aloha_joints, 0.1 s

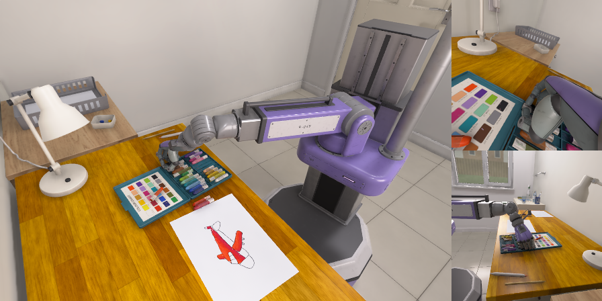R joints 27 94 45 -28 -62 79, 600 -355 8, 37 -1 -93, -4 -100 0, 0, tips 18 37 104, 19 56 103, 6 34 82, -9 30 74, -17 31 65. Torso joints 393. Camera 938 259 624, -57 -54 -62, -70 71 2
[0.476, 1.638, 0.045, -0.497, -1.079, 1.377, 0.00, 0.018, 0.037, 0.104, 0.019, 0.056, 0.103, 0.006, 0.034, 0.082, -0.009, 0.030, 0.074, -0.017, 0.031, 0.065, 0.393]

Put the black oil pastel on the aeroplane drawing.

[0.476, 1.639, 0.045, -0.497, -1.081, 1.378, 0.00, 0.018, 0.043, 0.100, 0.021, 0.050, 0.100, 0.006, 0.032, 0.078, -0.009, 0.029, 0.070, -0.016, 0.030, 0.061, 0.393]
